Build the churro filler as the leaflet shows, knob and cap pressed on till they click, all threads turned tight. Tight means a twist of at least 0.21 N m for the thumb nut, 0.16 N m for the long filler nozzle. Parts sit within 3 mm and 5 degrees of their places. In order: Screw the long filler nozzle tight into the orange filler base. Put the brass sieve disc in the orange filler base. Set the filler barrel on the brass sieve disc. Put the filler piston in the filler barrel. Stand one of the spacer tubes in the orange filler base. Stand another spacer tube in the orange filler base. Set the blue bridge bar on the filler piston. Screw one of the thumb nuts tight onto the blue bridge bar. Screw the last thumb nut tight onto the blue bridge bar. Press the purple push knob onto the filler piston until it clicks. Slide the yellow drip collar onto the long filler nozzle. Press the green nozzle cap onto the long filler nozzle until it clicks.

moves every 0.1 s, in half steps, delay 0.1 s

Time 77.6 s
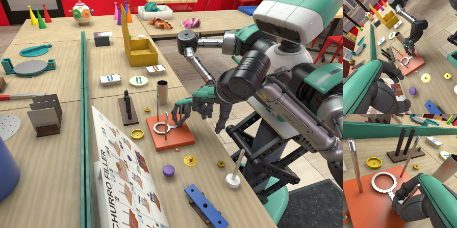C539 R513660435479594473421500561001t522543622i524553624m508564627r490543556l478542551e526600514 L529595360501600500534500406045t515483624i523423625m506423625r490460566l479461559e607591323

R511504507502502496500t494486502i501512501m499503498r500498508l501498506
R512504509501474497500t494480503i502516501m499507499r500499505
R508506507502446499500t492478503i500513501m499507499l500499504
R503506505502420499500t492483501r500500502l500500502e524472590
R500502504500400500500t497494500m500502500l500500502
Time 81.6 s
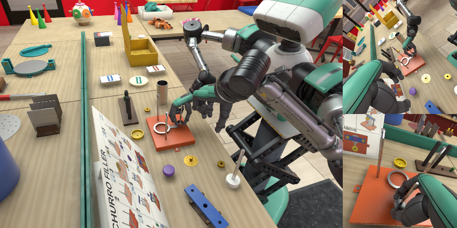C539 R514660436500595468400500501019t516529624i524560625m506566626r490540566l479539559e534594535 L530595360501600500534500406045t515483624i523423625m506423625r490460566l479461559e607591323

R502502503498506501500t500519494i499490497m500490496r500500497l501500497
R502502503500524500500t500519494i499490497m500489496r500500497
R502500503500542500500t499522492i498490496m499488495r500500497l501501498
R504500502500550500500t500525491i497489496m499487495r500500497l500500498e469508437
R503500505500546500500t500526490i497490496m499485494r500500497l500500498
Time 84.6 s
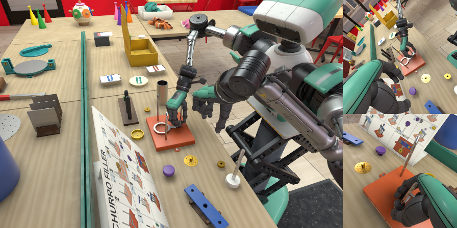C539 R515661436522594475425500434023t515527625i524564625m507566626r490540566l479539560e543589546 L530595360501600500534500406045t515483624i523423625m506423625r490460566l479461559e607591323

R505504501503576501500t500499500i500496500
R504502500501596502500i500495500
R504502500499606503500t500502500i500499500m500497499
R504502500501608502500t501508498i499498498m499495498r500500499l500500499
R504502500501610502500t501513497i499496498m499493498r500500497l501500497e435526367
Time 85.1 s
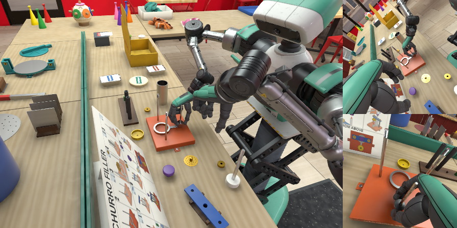C539 R514660436499594467400500503022t515527624i524560626m507566625r490540566l479539560e536594538 L530595360501600500534500406045t515483624i523423625m506423625r490460566l479461559e607591323

R504502500503604501500t501513497i499494498e447518364
R504502500503586501500t501513497m500493498r500500497l501501497
R505502501502562499500m500491497r500500497l501501497e482518425
R505502504502532499500t501512497m500490496
R506500506502512499500i499497499m499489496r500500497l500500498
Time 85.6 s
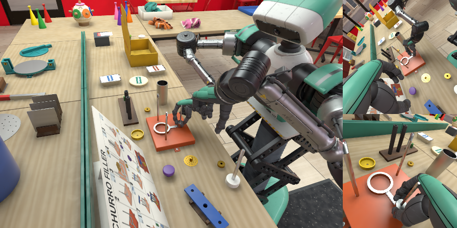C539 R514661435477594476428500569015t515531624i523556624m507566626r490540561l479540555e525600511 L530595359501600500534500406045t515483624i523423625m506423625r490460566l479461559e606591323

R506500506
R506502506500500500500m499488496r500501497l500500498
hold
hold
Rt500508498i500499500m499492497l500501499
R505502504502494499500t500502499m500498499l500500501
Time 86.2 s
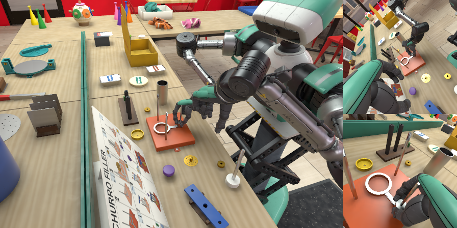C539 R513660435477594477430500571015t515531624i523556624m507566626r490541557l479540552e525600509 L530595360501600500534500406045t515483624i523423625m506423625r490460566l479461559e606591323

R506502506502476499500t500499500i500501500m500501500r500500501l500500501
R506502506500454500500t500499500i500501500m500501500
R505502504499426498500t499498500i500502500m500502500e522474582
R505502504499406498500t499504499m500496498r500499508l501499506
R505500504500412500500t500515496i499495498m499490496r500500506l501499505
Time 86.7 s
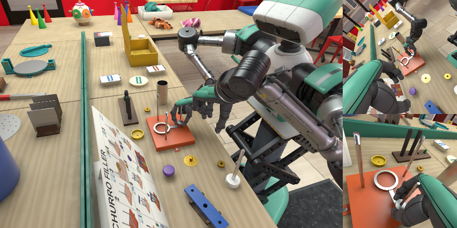C539 R514661435488595470408501540020t516528624i524559625m507568626r490541559l478540553e527597518 L530595360501600500534500406045t515483624i523423625m506423625r490460566l479461559e606591323

R505500504499432503500t502525492i498489497m499486495r500501501l500500501e534488571
R504500502498460501500t501527490i498487495m499486494r500500497l500500497
Rt499525490r500500497
Rt497524490m500486494r500500497l501501498
R503498505501502502500m500486495l501501498
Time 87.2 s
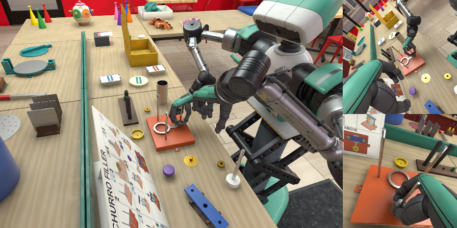C539 R514661435500594467400501501012t519533624i524556624m505565625r490541561l479539555e534594535 L530595360501600500534500406045t515483624i523423625m506423625r490460566l479461559e607591323

R503498505501518502500r500501497l501501498
R503498505500538500500
R503500505500548500500t497524490i497491496r499501498l500501498
R503500505500548500500e474508439
R504500507501530502500t496521491i498493498m500484493r499501498l499501499
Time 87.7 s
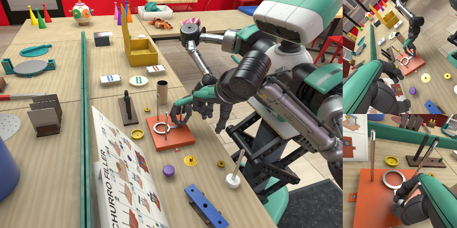C539 R514661435491594468404500527009t519536623i523553623m506565626r490542557l479541552e531595528 L530595359501600500534500406045t515483624i523423625m506423625r490460566l479461559e607591323

R505500509503512501500t494517493i499493498m500482492r500501499
R506502510502502499500t498517493i499493498m500485493
hold
Rt498519492i499492497m498484493
R508504509502504499500t497516493i499493497m498485494
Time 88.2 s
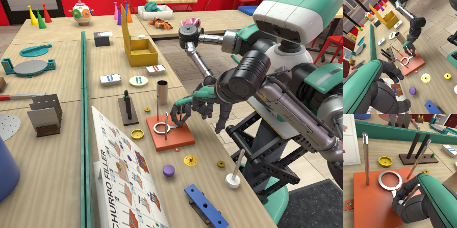C539 R514660435488594469407500536002t521542621i522552623m508565626r490543556l478542551e529595523 L530595360501600500534500406045t515483624i523423625m506423625r490460566l479461559e607591323

R507504508502522499500t496513495i499494498m498486495
R507504508503544501500t496511496
R507504508503556501500t496510497i499495499m499487495
R508506507502554499500t496509497i499496499m500488495e487522438
R510506506502536499500t495503499i500501500m500493496r500500502l501500501
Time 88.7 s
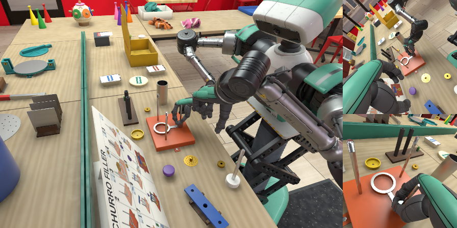C539 R513660435479594474422500563002t521541622i523552624m506564627r490543556l478542551e526598514 L529595359501600500534500406045t515483624i523423625m506423625r490460566l479461559e607591323

R511506507502510499500t495491501i501511501m499500498r500499504l501498505
R511506507501480497500t494482503i501517501m499506499r500499506
R508504507501456497500t493480503i501515501m499506499r500499504l501498506
R507504505502426499500t491481502m500506499l500499504e520476579
R502502503500404500500m500502500r500500502e536470606
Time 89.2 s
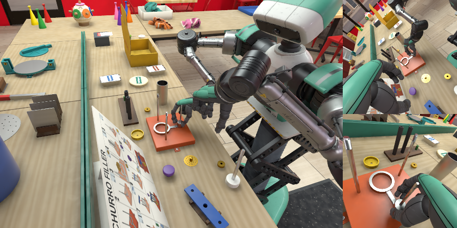C539 R514661436482595473416500555030t516525625i524569626m506570625r490541562l479539557e526599514 L530595360501600500534500406045t515483624i523423625m506423625r490460566l479461559e606591323

R501502502500394500500t499499500r500500502l500500502
R502500503500390500500t501503500r500500502
R504500502497390499500r500500502e554482586
R504498502497396499500t501504500i500497500m500498500r500499502e537470552
R501496502496412500500t501506500i500494500m500495500
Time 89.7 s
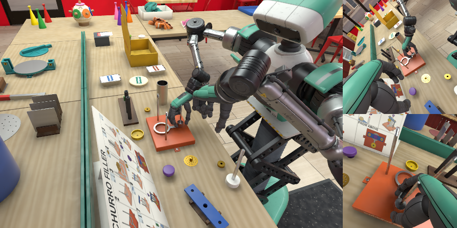C539 R515661436512595471406502466033t514522625i524571626m506571625r490541565l478539560e539593541 L530595360501600500534500406045t515483624i523423625m506423625r490460566l479461559e607591323

R498496501497434502500i500494500m500495500e499474494
R500496500497462502500t500505500i500494500m500495500
R503498501498488501500t500505500i500494500m500495500
R505502501500516500500t500501500i500494500m500497500
R505502501500540500500i500494499m500500499
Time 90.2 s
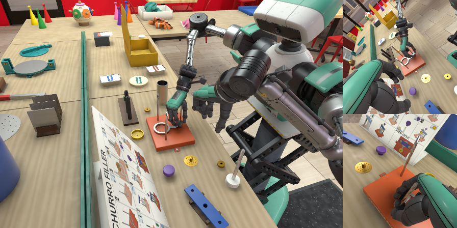C539 R515660436522595476425501433021t515527625i524561626m506566626r490540566l479539560e542588545 L530595360501600500534500406045t515483624i523423625m506423625r490460566l479461559e607591323

R505504501500570500500t500500499i500493499
R505504501500594500500t500506499i499498500m500496499
R505502501501606502500t501512497i498496498m500493498r500500498l500500498
R503502501501608502500t501516496i498494497m500490497r500500497l501500497
R501502502501610502500t501515496i498493497m499489496r500500497e434526374
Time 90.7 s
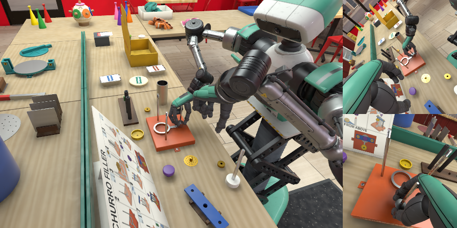C539 R515660435501594467400501499017t515530624i524557625m507567626r490540565l478539559e537594538 L530595360501600500534500406045t515483624i523423625m506423625r490460566l479461559e607591323

R501502506501608502500i499495498r500500497l501501497e446520367
R504500507503590501500m499489496r500500497
R505500509503568498500i500500501m499488495r500500497l501500498e482516420
R508500509503540498500t499509497i500502501r500500497l500500498
Rm499490495l500500498
